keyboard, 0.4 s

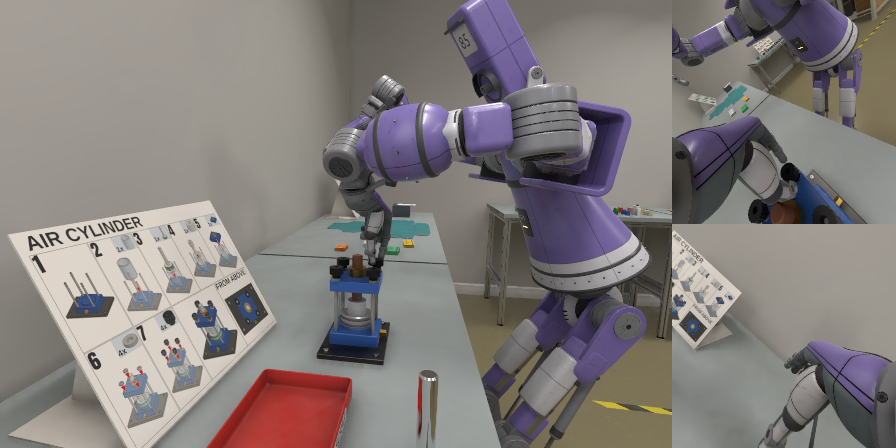R 35 12 1105, 0 100 0, -100 0 2, 96, tips 15 -12 123, 21 106 124, 4 106 125, -13 107 122. L 81 184 766, -1 100 1, -48 0 -88, 17, tips 15 -25 124, 15 -69 125, 6 -43 74, -10 -40 66. Base. Camera 350, 0 16 99, 100 0 0

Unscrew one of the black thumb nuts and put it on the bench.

L> d1 f4 e47
